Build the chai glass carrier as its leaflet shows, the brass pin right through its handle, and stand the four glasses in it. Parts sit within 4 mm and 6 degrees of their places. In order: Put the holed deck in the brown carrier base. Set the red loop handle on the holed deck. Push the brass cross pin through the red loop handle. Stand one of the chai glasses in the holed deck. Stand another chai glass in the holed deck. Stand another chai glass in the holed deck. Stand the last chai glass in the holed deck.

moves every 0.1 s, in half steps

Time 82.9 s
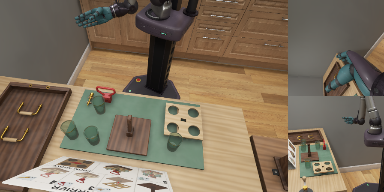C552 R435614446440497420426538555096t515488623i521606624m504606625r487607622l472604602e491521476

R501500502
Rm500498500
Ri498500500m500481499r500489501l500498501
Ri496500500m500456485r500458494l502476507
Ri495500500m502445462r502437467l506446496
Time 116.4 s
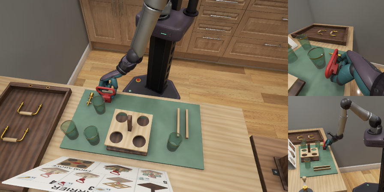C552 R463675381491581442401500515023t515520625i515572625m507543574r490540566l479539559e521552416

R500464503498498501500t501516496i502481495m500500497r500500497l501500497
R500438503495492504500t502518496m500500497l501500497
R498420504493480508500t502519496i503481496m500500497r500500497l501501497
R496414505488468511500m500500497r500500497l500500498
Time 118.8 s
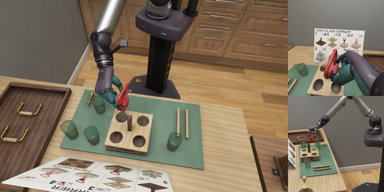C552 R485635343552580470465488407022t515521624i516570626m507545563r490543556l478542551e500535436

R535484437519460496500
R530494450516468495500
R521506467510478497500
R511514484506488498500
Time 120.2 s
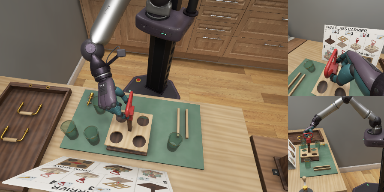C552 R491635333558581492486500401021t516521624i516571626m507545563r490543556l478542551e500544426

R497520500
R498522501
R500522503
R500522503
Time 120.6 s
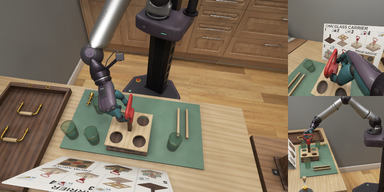C552 R491639333560579491486499401021t516521624i516571626m507545563r490543556l478542551e498547425

R500526503
R500530503
R500528503
R500522503t501514497i501486496
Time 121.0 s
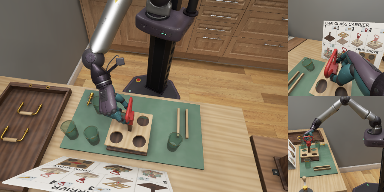C552 R491644333560579491486499401021t516521624i516571626m507545563r490543556l478542551e497549423

R500514503t500505499i500495499
R500508503t500499500i500501500
Rt500497500i501503500
Rt500495500i501505500
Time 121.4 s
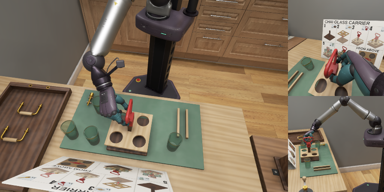C552 R491646333560579491486499401025t516519624i516573626m507545563r490543556l478542551e497550423

Rt500492500i500510500m500499505r500500503l501498503
Rt499495500i499507500m500498507r500499504l500499503
Rm500498508r500498507l501498505
Rm500500506r500499504l500499503
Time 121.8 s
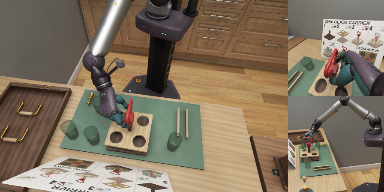C552 R491646333560579491486499401034t515513624i515581626m507543569r490541560l478540554e497551423

Ri500499500m500501504r500501503l500500502
Rr500500502l500500502
Rm500500502r500500502
hold
Rr500500502l501500501
Rl501500501
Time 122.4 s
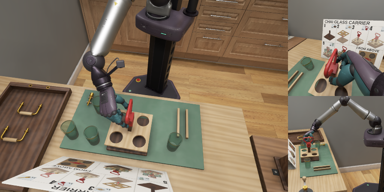C552 R491646333560579491486499401034t515513624i515580626m507543574r490541565l478540558e497550423

R491488504r500499501
R478470507l500499501
R457458519500508500500t500511500i500489500
R441458538500520500500t500505500i500495500m500501499
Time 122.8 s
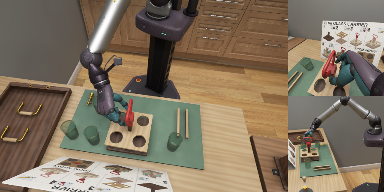C552 R488643333560579491485499401031t515515624i515578626m507543574r490540566l479539559e497549424

R436474557500532500500i500497500m500501500
R439494570500542500500t500503500i500496500
R447512576503546500500
R451522578503548500500
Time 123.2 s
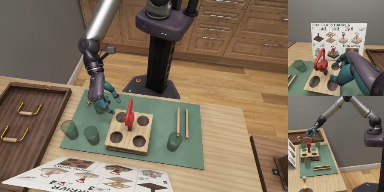C552 R478641343557579478465499406022t515521624i515571626m507544574r490540566l478539559e496541431

R454524579503548500500i500497499
R454526579501548502500t501508499i501491498m500500498r500500499l500501499
R454526579503548500500t500502500i499500500m499500500r500500501l501500500
R454526579503550500500t500504499i500497499m499500500r500500499
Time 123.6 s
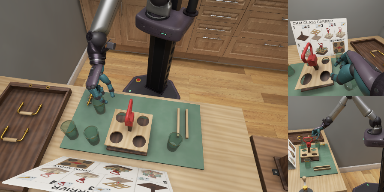C552 R471644353550580466443500418014t515525624i516565625m507544573r490540565l478539559e496536437

R454526579503550500500t499498501i499505501r500500501l500500501
R454526579501550502500
R454526579502548503500
R455524578501548502500i500501500
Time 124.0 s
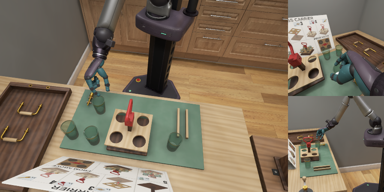C552 R462649367536580453420501440017t515524625i515569626m506544574r490540566l478539560e498534438

R454524576503550500500
R456524575503550500500
R456526575503550500500
R456526575501550502500
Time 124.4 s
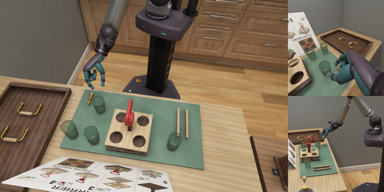C552 R454654379521581446406501465018t515524625i515569625m506544574r490540566l478539560e503534435

R455526573501550502500e536524461
R458528571501550502500
R465534561501548502500
R474544546501546502500
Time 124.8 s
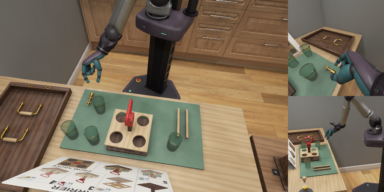C552 R446659391505582442400501493018t515524625i515569625m506544574r490540566l478539560e508539429

R484548529501540502500
R493542515501530502500
R498528507501520502500
R500514503
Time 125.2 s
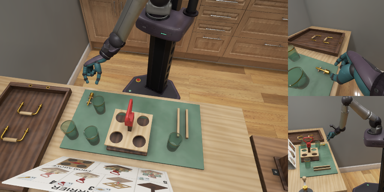C552 R444666394493582443401500512018t515524625i515569625m506544574r490540566l478539560e514547421

hold
hold
hold
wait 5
R497520490
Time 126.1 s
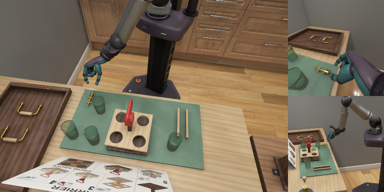C552 R444666394492582444401500514018t515524625i515569625m506544574r490540566l478539560e515548420

R496538478
R495556466
R494556462497500500500
R496548468
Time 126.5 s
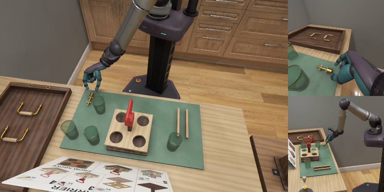C552 R443674389492582443401500514018t515524625i515569625m506544574r490540566l478539560e515555415

R497536475t501507499i500495500
R498524487
R498512494t500506500i500495500
Rt500504500i500495500
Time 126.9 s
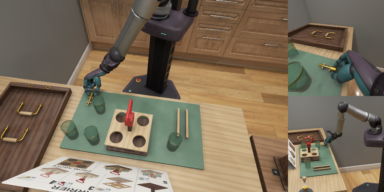C552 R442679386492582443401500514010t516530624i515565625m506544574r490540566l478539560e514561412

Ri500495500
R498500501t500504500i500495500
Rt500503499i500497499
Rt500509497i501491497m500500498r500500498l501500498
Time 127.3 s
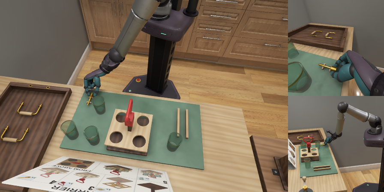C552 R442679385492582443401500514006t515532625i515561626m506544574r490540566l478539560e514561412

Rt501516494i502485494m500500497r500500497
R500486503t502517494i503484494l501500497e510492503
R500464503500498500500i503484494m500500497r500500497
R500440503498490504500m500500497r500500497l501500497
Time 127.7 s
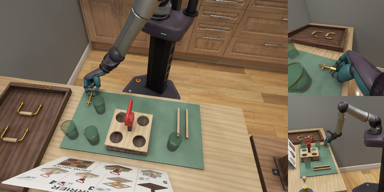C552 R442678385492582443401500514004t515533624i516560625m506544571r490540563l479539557e515559412

R500424503496478511500t501516495m500500497r500500497
R498420504492466516500m500500497r500500497l500500498
R498420504490460517500m500500497r500500497l500500498
R498426501489458518500e464456539
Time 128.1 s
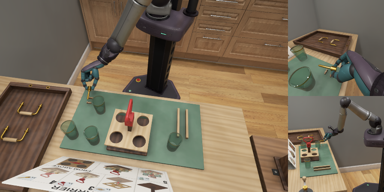C552 R442665385496579439400493498004t515533624i516560625m506544567r490540560l479539554e512550419

R500430497490456517500t502516495m500500497r500501497l500501498e469462535
R504436492490456517500
R507442482492454516500m500500497
R513452473495454514500
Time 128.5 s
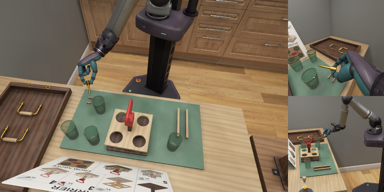C552 R443654384504576435405482474004t515533624i516560625m506545564r490541557l479540552e507544424

R517460463497454512500m500501499r499501499l500501499
R522472452498454511500
R526482444502454509500
R529488434503454508500t503516494r500502499l500501499
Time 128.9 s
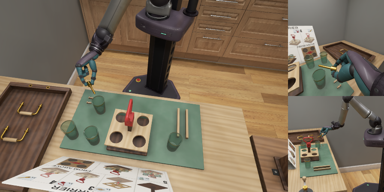C552 R447649376516576437417476450005t515533624i516560625m506545563r490542556l478541551e504542427

R531494430508454507500e494510492
R533496426508454504500e494514489
R534496425510454503500e493516488
R534498425510454500500e489518488
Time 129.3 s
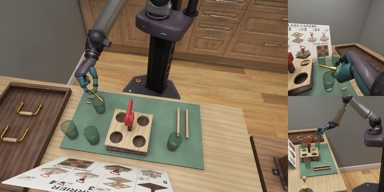C552 R453648364529580447434477429005t515533624i516560625m506545563r490543556l478542550e503544426

R533496426513454498500e487522485
R531496427514454495500e487528482
R531496427515456494500
R529498429517458493500
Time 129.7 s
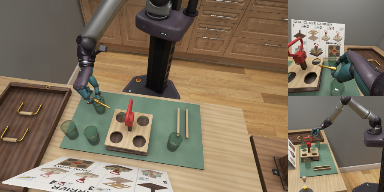C552 R458648353541582461452483414005t515533624i516560625m506545563r490543556l478542550e501548423

R529498429518458491500
R529498431517458490500
R529498434517460490500
R531500447514468492500
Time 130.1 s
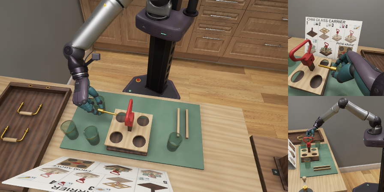C552 R464648341554583484477496403005t515533624i516560625m506545563r490543556l478542550e498557418

R534500465509480496500
R530498483
hold
hold
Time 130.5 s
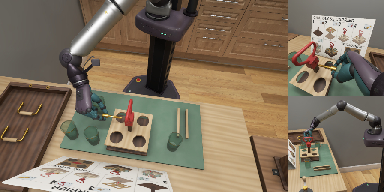C552 R469648336557582492486500401005t515533624i516560625m506545563r490543556l478542550e499561415

hold
hold
R501498502
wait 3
R505500504499504496500
R511502502500506493500
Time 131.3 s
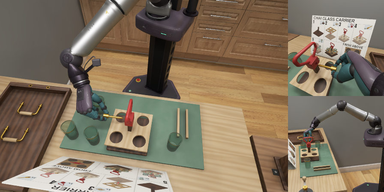C552 R469648336557582492485500401005t515533624i516560625m506545563r490543556l478542550e499561415

R518502501498508491500
R520500500t503516495
R520498500
R520498500
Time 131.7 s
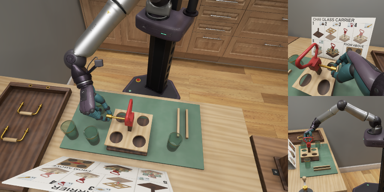C552 R472649336560580489482500402005t516533624i516560625m506545563r490543556l478542550e500560415

R522498499
R522498499
R524498499502500499500
R527498500
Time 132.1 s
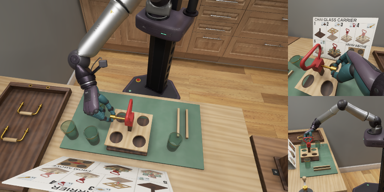C552 R476649335560579489482500402005t516533624i516560625m506545563r490543556l478542550e502559415

R529498499
R529498499
R529498499
R527498500
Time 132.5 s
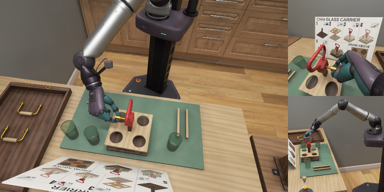C552 R481649334560579490482501402005t516533624i516560625m506545563r490543556l478542550e505557415

R524498499
R522498499t502512497i502488496
R517498500t500504499i500496499
Rt500499500i500501500
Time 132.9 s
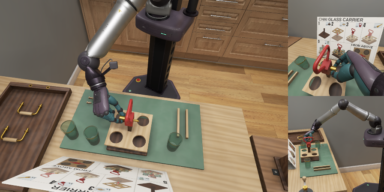C552 R485649334560579490482501402006t516532624i516560625m506545563r490543556l478542550e507556415

Rt500497500i499503500
Rt500496500i500504500
hold
Ri500503500m500500502r500499502l500499501
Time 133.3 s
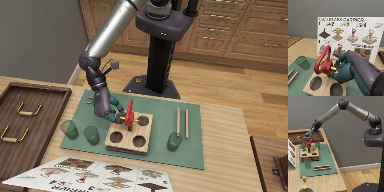C552 R485649334560579490482501402011t516529624i516564625m506545563r490543556l478542550e508556416

Rt500498500m500498507r500496504l501498505
Ri499502500m500499504r500499505l500498504
Rm500499507r500499503l501498506
Rt499499500m500500505r500501505
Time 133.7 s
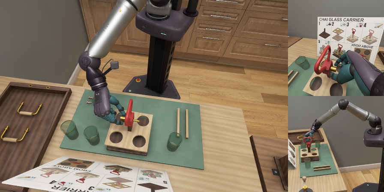C552 R485649334560579490482501402014t516527624i515567625m506544568r490541560l478540555e508556416

Rm500500505l501500504
Rl500500502
Rm500500502r500500502
Rl500500501
hold
Rr500499501
R491488504
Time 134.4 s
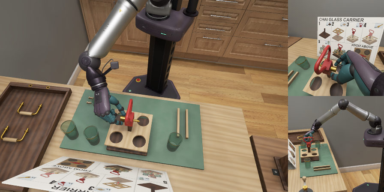C552 R485649334560579490482501402014t515526624i515568625m506543574r490541565l478539560e507556416

R475470506498502501500
R447462509492506503500t500488500i500512500
R421468511484516509500t500479500i500520500
R401488511477524512500
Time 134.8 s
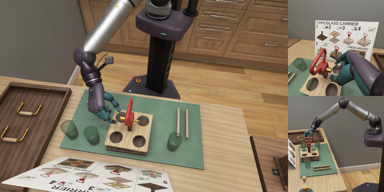C552 R480645334559580487480499402023t515521624i515574626m506543574r490540566l478539560e505554417

R393504507472532516500
R385516505475536513500
R376524504482542509500
R370528502493544500500
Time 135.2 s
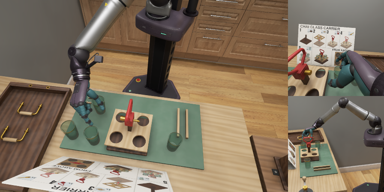C552 R459646334547580463461482410045t515506624i515587625m506544574r490540566l478539560e498555419

R368528500503544490500
R377524499513540483500
R387520499517536480500
R407516499519530481500
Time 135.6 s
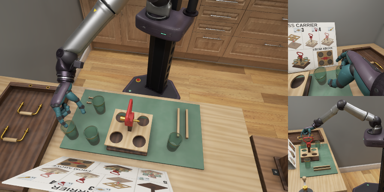C552 R441650333543579457442488420045t515505624i515587625m506544574r490540566l478539560e490563418

R430512499514524485500
R456508500508516491500
hold
hold
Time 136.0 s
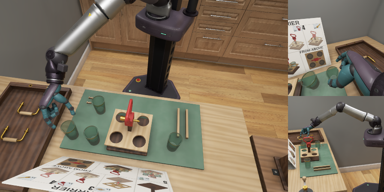C552 R429652333544579457431499427045t515505624i515587625m506544574r490540566l478539560e487568417

hold
R501498502500500500500
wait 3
R500498503
hold
hold
R508516497
R514532492
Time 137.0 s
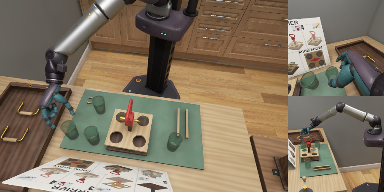C552 R429652333544579457431499428045t515505624i515587625m506544574r490540566l478539560e487568417

R516550491
R511554494
R506548498
R503536500500500500500t500506500i500495500
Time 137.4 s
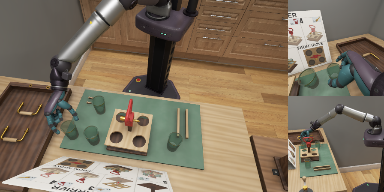C552 R431661331544579457431500427045t515505624i515587625m506544574r490540566l478539560e486573415

R501522502
R501512502t500506500
Rt500505500i500495500
Ri500495500
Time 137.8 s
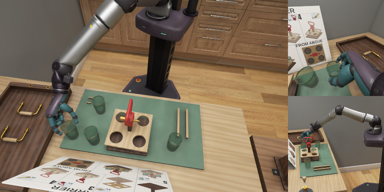C552 R431664331544579457431500428036t515512624i515582626m506543574r490540566l478539560e486575415

Rt500503500i500495500
Rt500499500i500499500
Rt500504500i500495500l501500499
Rt501510499i501490499m500500497r500500497l501500497
R502488503t501515499i501485498
R504468505m500500497r500500497
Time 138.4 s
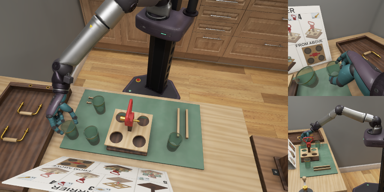C552 R431664331544579457431500428031t515515624i515578626m506544571r490540563l479539557e486575415

R520446517t501515498i502484497m500500497r500500497l501500497
R545434537i502484497m500500497e544424510
R570434555m500500497r500500497
R591440567m500500497r500500497l500500498
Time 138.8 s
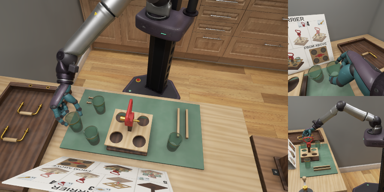C552 R437655336544579457431499428031t515514624i515577625m506544568r490540561l479539555e492564417

R603446568502498499500
R611450563t501516498m500500497r500501497l500501498
R617450548
R623450531
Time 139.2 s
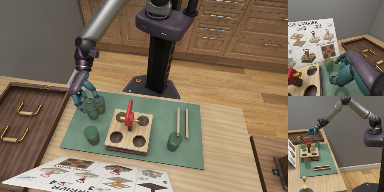C552 R457646346544579458431500428031t514514624i515577625m506544565r490541557l479540552e503547423

R626450516m500501498r499501499l500501499
R628452505e578440542
R614472500e567462527
R589510499t502516498r500502499l500501499
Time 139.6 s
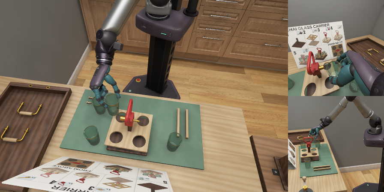C552 R477639347544579458431500427032t514514624i515577625m506545563r490541557l478541551e516537429

R557538500
R527548500
R511536502
R502520503
